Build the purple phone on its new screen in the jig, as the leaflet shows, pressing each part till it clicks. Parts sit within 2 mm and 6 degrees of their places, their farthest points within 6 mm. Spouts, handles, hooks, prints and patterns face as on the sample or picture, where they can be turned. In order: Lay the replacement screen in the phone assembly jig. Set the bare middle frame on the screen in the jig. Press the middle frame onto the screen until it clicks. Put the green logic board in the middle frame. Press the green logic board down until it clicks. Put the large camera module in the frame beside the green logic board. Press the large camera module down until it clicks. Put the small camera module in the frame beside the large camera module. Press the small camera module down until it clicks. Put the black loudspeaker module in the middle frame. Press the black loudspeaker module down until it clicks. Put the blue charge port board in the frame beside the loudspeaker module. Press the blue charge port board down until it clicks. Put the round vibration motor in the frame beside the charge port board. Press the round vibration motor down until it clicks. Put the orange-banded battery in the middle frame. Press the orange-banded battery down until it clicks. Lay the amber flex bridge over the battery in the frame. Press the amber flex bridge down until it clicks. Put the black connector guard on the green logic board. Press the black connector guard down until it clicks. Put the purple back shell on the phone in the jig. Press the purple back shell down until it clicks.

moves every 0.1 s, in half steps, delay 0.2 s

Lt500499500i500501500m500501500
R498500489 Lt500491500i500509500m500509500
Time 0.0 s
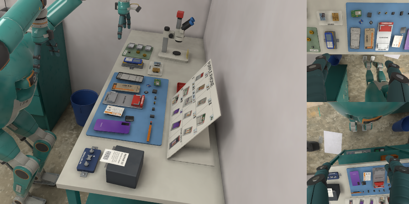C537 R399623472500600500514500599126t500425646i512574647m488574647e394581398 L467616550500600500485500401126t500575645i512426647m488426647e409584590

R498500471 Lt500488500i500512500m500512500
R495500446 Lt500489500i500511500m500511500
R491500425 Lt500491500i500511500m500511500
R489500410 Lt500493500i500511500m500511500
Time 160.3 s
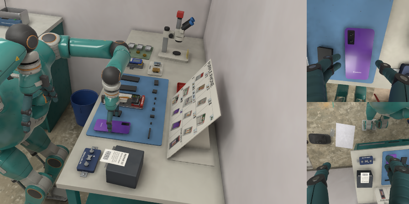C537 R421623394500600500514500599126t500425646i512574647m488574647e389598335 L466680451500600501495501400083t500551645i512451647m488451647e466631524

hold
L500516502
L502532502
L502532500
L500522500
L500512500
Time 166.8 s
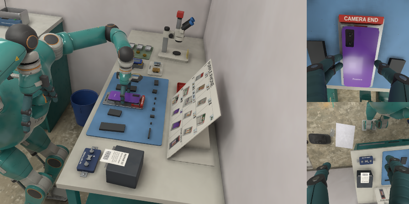C537 R421623394500600500514500599126t500425646i512574647m488574647e388598335 L475682502499600502490502401077t500549645i512455647m488455647e450629571

hold
hold
L500484498
L499468494
L497476475498500500500
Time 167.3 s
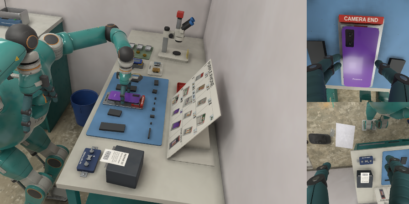C537 R421623394500600500514500599126t500425646i512574647m488574647e388598335 L475681502499600502490502401081t500550645i512452647m488452647e450629571

L496492458
L495498452498500500500
L495500454
L496504467
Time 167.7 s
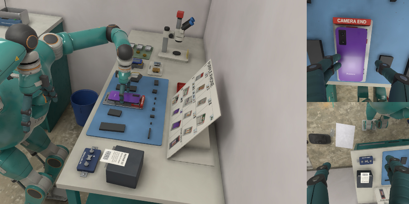C537 R421623394500600500514500599126t500425646i512574647m488574647e388598335 L475677494500600500490500401081t500550645i512452647m488452647e454629565

L498506481
L499510494
L500514498
L500516500
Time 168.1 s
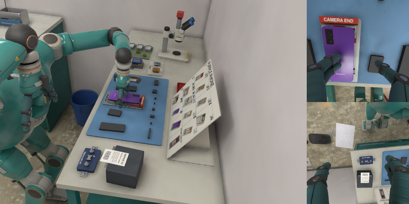C537 R421623394500600500514500599126t500425646i512574647m488574647e388598335 L474678489500600500490500401081t500550645i512452647m488452647e456629561

L500520500
L500526502
L500530502i500501500m500501500
L500536502
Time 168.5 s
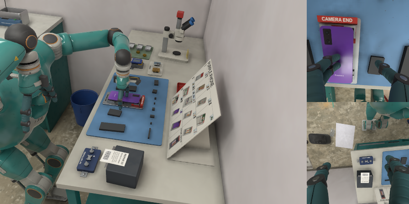C537 R421623394500600500514500599126t500425646i512574647m488574647e388598335 L474679489501600502490502401083t500550645i512450646m488451646e456630561

L500538502
L500538502
Li500502502m500502502
L501536504i500503503m500503503
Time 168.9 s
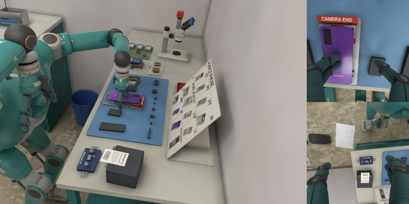C537 R421623394500600500514499599126t500425646i512574647m488574647e388598335 L474680489501600504490504401083t500550645i512450645m488450645e457631559

L501534506i500504503m500504503
L501522506
L501510504i500504503m500504503
L501496504
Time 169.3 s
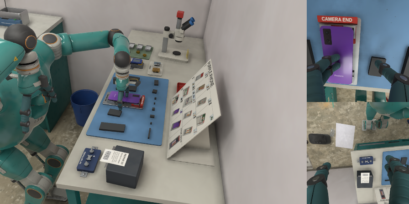C537 R421623394500600500514499599126t500425646i512574647m488574647e388598335 L474680489501600505490505401082t500549645i512450646m488450645e457631559

L500482502m500503502e490486518
L500476500m500501501
L500478500i500499499m500499499
Lm500498498
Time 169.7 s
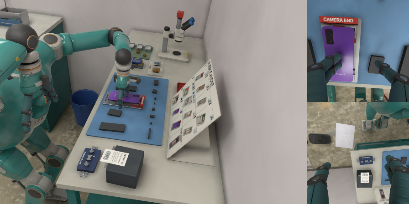C537 R421623395500600500514500599126t500425646i512574647m488574647e389598335 L474677489500600502490502401079t500550645i512453648m488454648e456629560

L500498500498500500500i500498498
hold
hold
Li500499500
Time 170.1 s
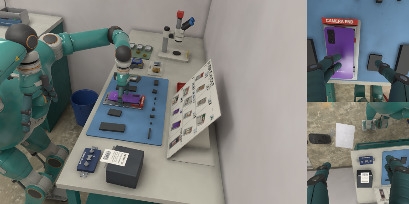C537 R421623394500600500514500599126t500425646i512574647m488574647e389598335 L474675489500600500490500401081t500550645i512452647m488452647e456628561

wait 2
L494490501t500508500i500492500m500492500
L483476503t500515500i500486500m500485500
L471460502
L465450503t500508500
L463446503
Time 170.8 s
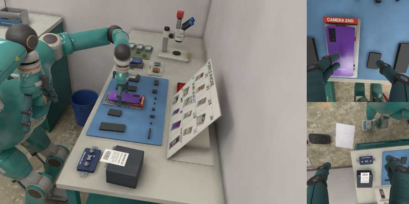C537 R421623394500600500514500599126t500425646i512574647m488574647e389598335 L472673489500600500490500401094t500556646i512445647m488446647e456627562

L463448503
L471460502
L479472502
L489486502
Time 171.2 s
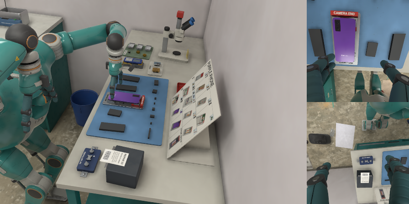C537 R421623394500600500514500599126t500425646i512574647m488574647e389598335 L464662490500600500490500401109t500564646i512438647m488437647e454621562

hold
hold
hold
hold
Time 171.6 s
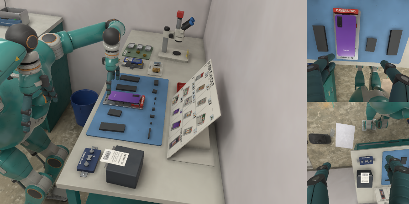C537 R421623394500600500514500599126t500425646i512574647m488574647e389598335 L462658490500600500490500401110t500564646i512438647m488437647e454619562

hold
hold
hold
hold
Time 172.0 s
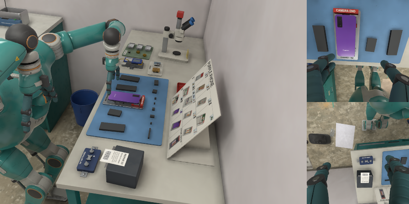C537 R421623394500600500514500599126t500425646i512574647m488574647e389598335 L462658490500600500490500401110t500564646i512438647m488437647e454619562

hold
hold
hold
hold
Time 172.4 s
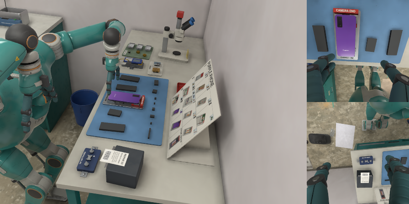C537 R421623394500600500514500599126t500425646i512574647m488574647e389598335 L462658490500600500490500401110t500564646i512438647m488437647e454619562

done
